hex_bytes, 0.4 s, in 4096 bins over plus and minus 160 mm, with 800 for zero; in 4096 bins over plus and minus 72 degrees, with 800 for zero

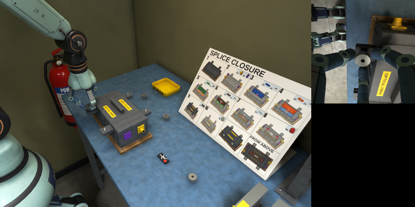R -271 467 626, -1 100 0, 98 0 19, 30, tips 0 -22 146, 20 12 146, -20 12 146. Base. Camera 581, -1 60 80, 100 2 0

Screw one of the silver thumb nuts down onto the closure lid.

8037FE7FF8037F92B0CAE800800800800800800800800800800800800
